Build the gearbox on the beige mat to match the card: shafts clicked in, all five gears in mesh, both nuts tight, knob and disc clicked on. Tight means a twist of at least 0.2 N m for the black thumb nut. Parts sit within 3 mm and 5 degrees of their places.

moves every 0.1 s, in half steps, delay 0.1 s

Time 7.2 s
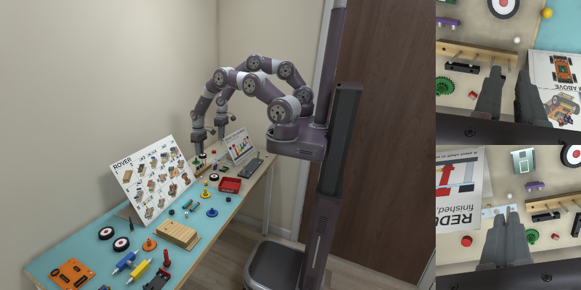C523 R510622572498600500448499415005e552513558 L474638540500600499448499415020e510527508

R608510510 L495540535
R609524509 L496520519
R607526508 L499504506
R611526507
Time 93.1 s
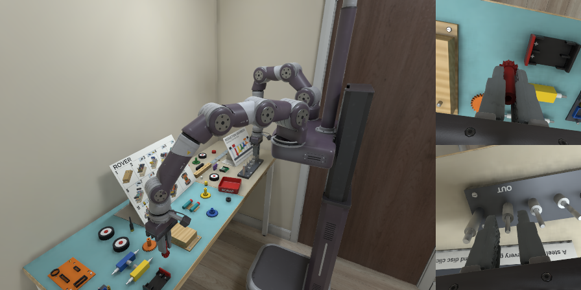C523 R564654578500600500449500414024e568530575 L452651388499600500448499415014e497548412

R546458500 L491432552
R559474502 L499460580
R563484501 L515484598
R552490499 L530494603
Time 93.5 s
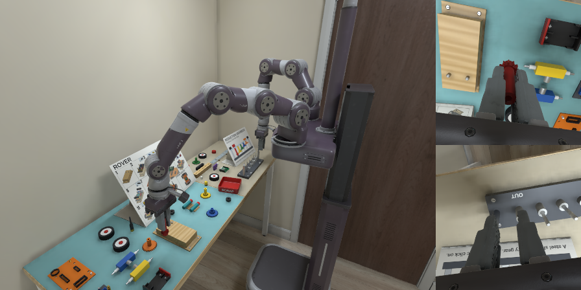C523 R575645578500600500449500414024e578519577 L452639404499600500448499415014e497531422

R538494499500502500500e516494520 L539496601e497478528
R519496499 L547498599
R509498499 L550498596
L553498597
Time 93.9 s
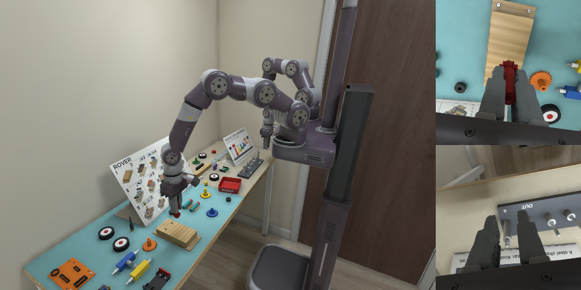C523 R580645578500600500448500415024e580518579 L459639423499600500448499415014e497525431

L555498596
L556498595
L558498594
L560498592
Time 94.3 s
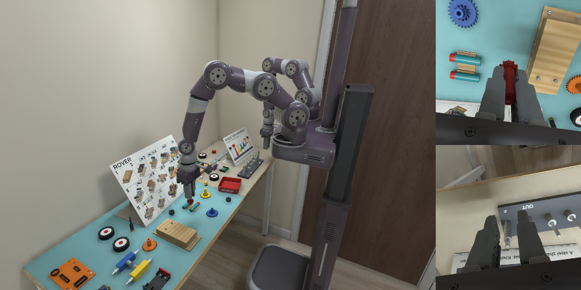C523 R580644578500600500448500415024e580518579 L470639443499600500448499415014e499518444

L558498591
L558498591
L560498592
L560498590
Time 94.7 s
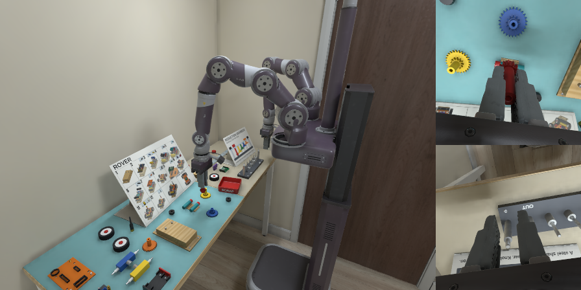C523 R580644578500600500448500415024e580518579 L484639466499600500448500414014e504514462

L562498589
L561498587
L561498587
L560498590500500500500
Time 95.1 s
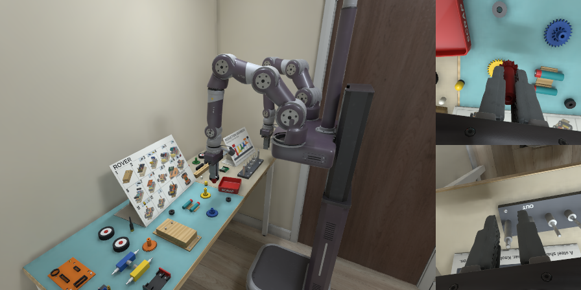C523 R580645578500600500448500415024e580518579 L497639485499600500448500415014e511513479

L560498590
L560498590
L563498590
L563500587
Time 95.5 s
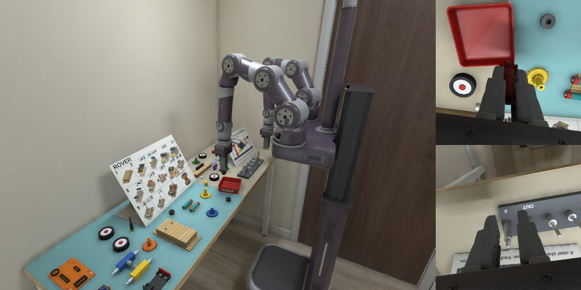C523 R580645578500600500448500415024e580518579 L508639502499600500448499414014e519513491

L565500586
L565498586
L563498587
L563500587
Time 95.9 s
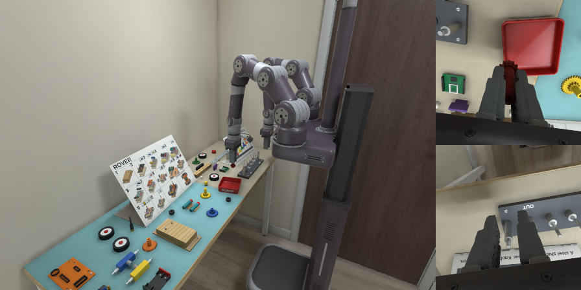C523 R580645578500600500448500415024e580518579 L522639522499600500448499414014e532514504

L563500587
L563498587
L562500581
L547508563
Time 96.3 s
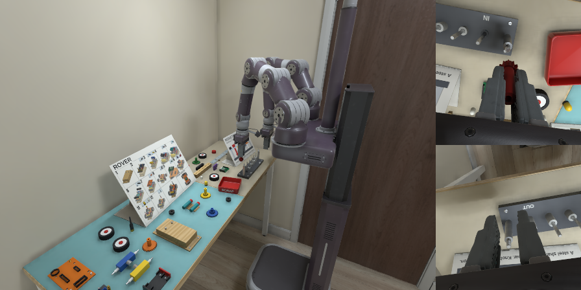C523 R580645579500600500448500415024e580518579 L535639541499600500448499414014e544517513

L530514540
L514510522
hold
hold
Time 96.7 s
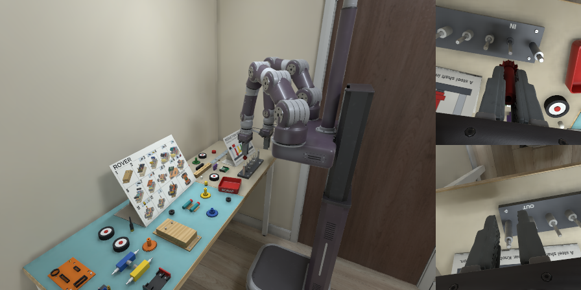C523 R580645579500600500448500415024e580518579 L541642549499600500448500414014e550522517

hold
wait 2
R498498497 L499498496
hold
R499498496 L499500496
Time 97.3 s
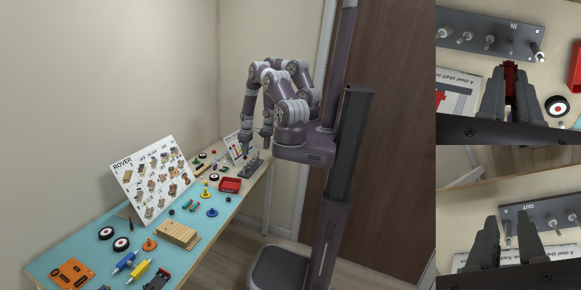C523 R580645578500600500448500415024e580518579 L541642548499600500448500415014e550522517

hold
hold
hold
L513504491
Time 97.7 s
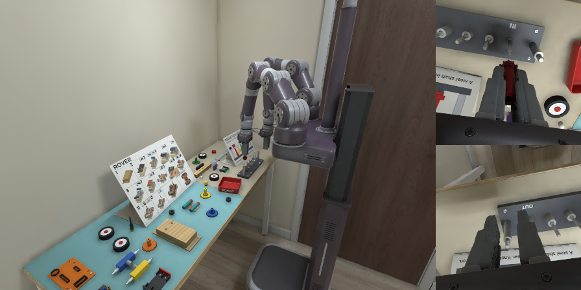C523 R580645578500600500448500415024e580518579 L541642548499600500448500415014e550522517

L523512484
L520514487
L507510493
L501510497
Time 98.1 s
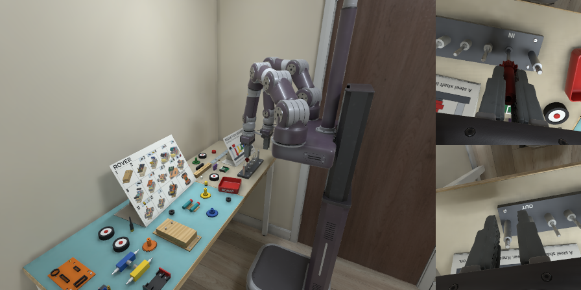C523 R580645578500600500448500415024e580518579 L544644546499600500448500415014e552523518

L501510497
L501506497
hold
hold
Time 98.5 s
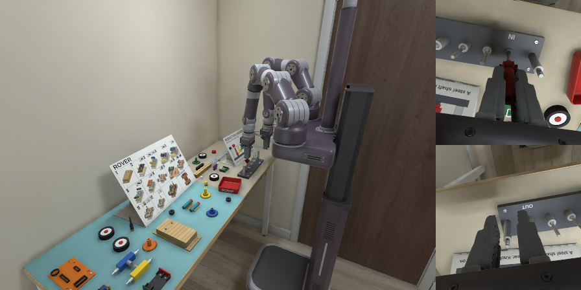C523 R580645578500600500448500415024e580518579 L544646546500600500448500415014e551525519

L501518497
L501538497
L501548497
L501546497
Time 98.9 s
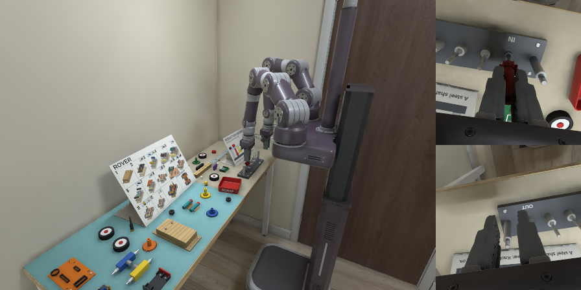C523 R580645578500600500448500415024e580518579 L544652546500600500448500415014e551529520

L501536497
L501524497
L501516497
L501514497
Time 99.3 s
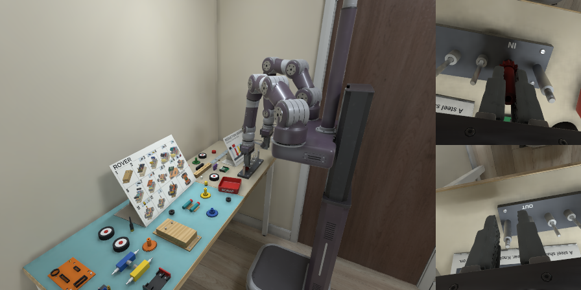C523 R580645578500600500448500415024e580518579 L544660546500600500448500415014e551537522

hold
hold
hold
L501500497500500500515
L501498497500500500509
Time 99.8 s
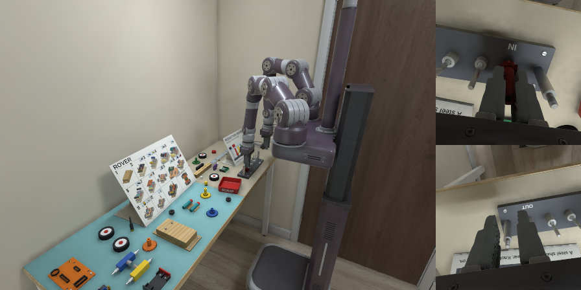C523 R580645578500600500448500415024e580518579 L544661546499600500448500415014e551538522

hold
hold
hold
hold
L501490497
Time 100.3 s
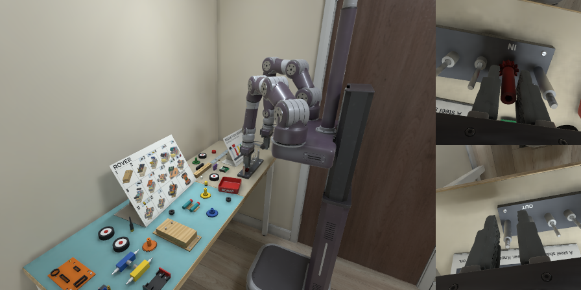C523 R580645578500600500448500415024e580518579 L544661546500600500448500415023e550538522

L501474497
L501456497
L501442497
L489446483
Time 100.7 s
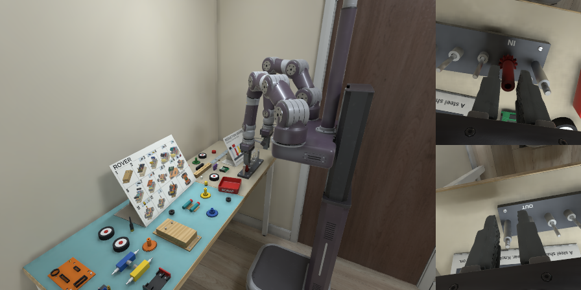C523 R580645578500600500448500415024e580518579 L544653546499600501448500415023e551530520

L462462458
L442480438500500500540
L432490427500500500540
L428496425498500501540
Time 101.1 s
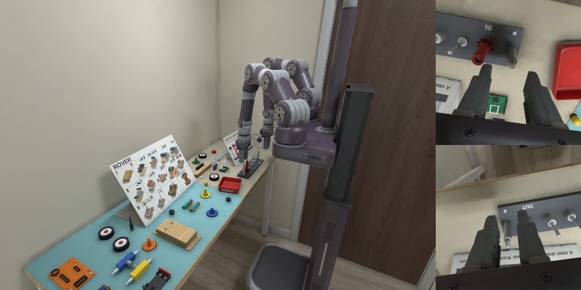C523 R580645578500600500448500415024e580518579 L535647537500600501448501415056e545524516

L427498424498500501527
L429498423
L430496424
L427496424
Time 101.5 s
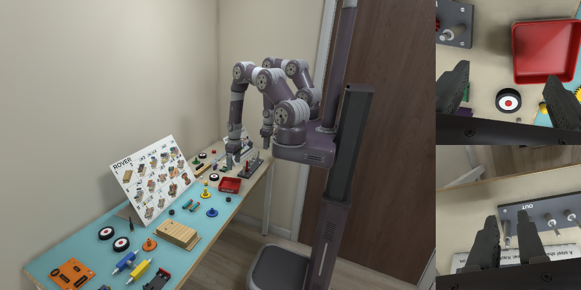C523 R580645578500600500448500415024e580518579 L517647519500600501448500415090e528521505

L428498425
L427498424
L427496424
L425496425
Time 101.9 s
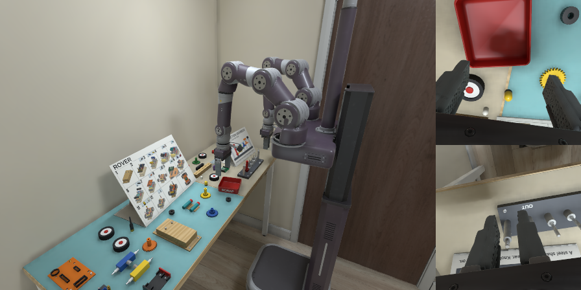C523 R580645578500600500448500415024e580518579 L504646505500600501448500415090e518521496

L427498426
L437498434
L453498447
L469498465
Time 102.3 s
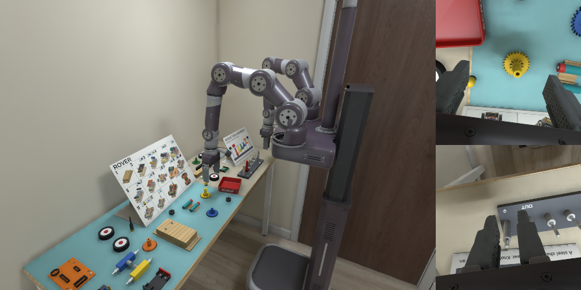C523 R580645578500600500448500415024e580518579 L490646490500600501448500415090e508521482

L487498485
hold
L500498500
L500498500500500500500
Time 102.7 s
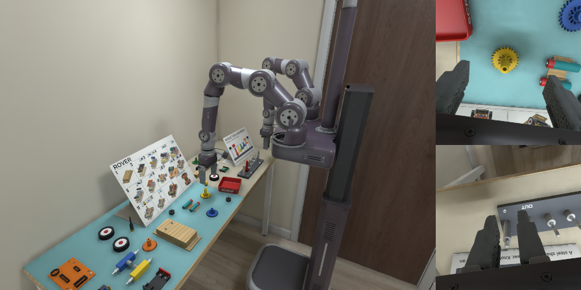C523 R580645578500600500448500415024e580518579 L487646487499600500448500415090e505521479

hold
hold
hold
L492520506500500500460
L482540512500500500460
